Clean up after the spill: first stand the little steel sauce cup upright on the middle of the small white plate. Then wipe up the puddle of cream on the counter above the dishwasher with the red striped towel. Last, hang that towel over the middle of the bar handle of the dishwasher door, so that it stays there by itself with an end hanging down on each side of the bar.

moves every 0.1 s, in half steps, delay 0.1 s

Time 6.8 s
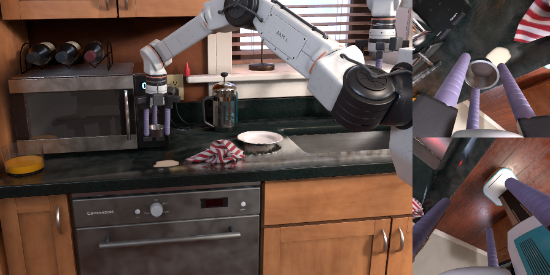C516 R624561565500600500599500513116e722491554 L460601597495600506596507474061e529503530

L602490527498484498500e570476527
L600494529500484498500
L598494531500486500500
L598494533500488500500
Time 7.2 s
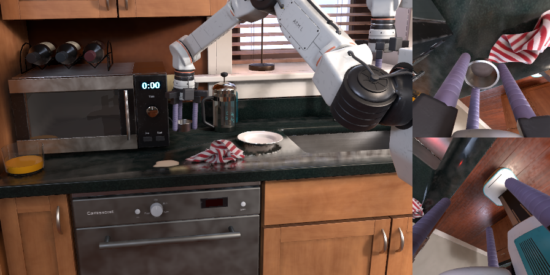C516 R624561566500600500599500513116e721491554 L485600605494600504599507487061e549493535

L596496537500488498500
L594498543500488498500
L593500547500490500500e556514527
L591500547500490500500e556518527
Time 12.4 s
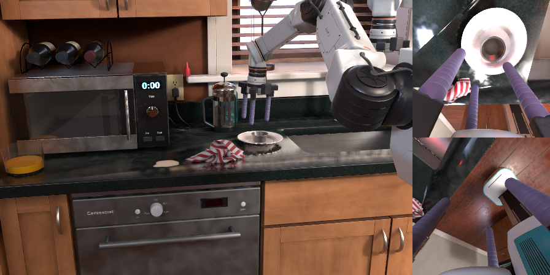C516 R624561565500600500599500513116e721491554 L540603636494600503597505525083e580505550

L435496443498472496500
L431502439498472498500
L427502435500474498500
L427502431500476498500
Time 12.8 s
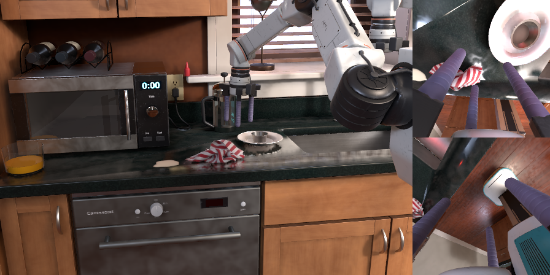C516 R624561566500600500599500513116e721491554 L522602621497600501588502547083e574497545

L427502431500476498500
L425504433500476498500e464496492
L427504435500478498500e464500494
L435504441498480498500
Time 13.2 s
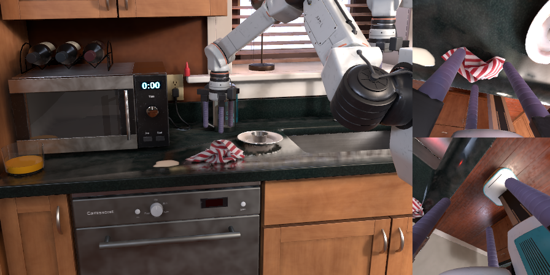C516 R624561565500600500599500513116e721491554 L508603608499600501580501560083e568494542

L441502447498480498500
L451500455500484500500
L466498466500488500500
L484498480
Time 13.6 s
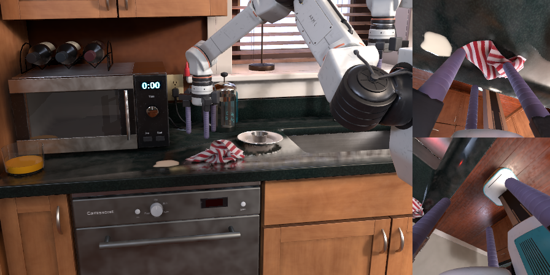C516 R624561565500600500599500513116e721491554 L495604598500600500571500571083e560493539

L498498494
hold
hold
hold
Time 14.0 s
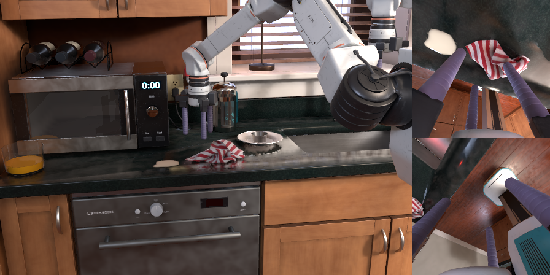C516 R624561566500600500599500513116e721491554 L494604597500600500570500572083e559493539

hold
hold
L504496498
hold
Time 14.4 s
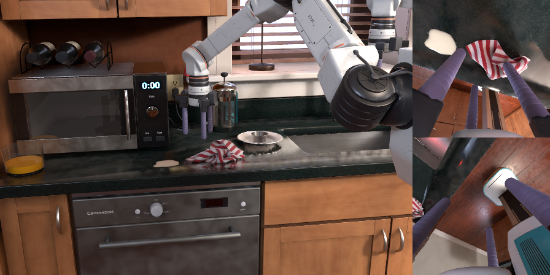C516 R624561565500600500599500513116e721491554 L494604596500600500570500572083e559493539

hold
hold
L500530500500500500497
L500562500
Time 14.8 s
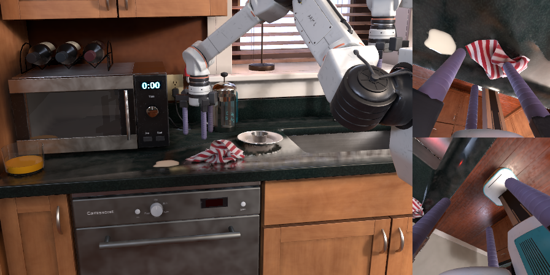C516 R624561565500600500599500513116e721491554 L494607597500600500570500572083e558494540

L498572500
L498566502e490544526
L500552500
L502536498
